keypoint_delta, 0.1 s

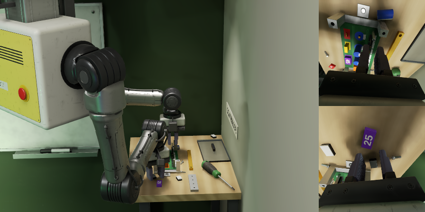R -32 863 1638, 0 100 0, -92 0 -39, 32. L 36 814 1830, 0 100 1, 100 0 3, 15. Base. Camera 884, -1 34 94, 100 2 0

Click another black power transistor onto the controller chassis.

R500508500500500500500500500 L500500500 B500500500
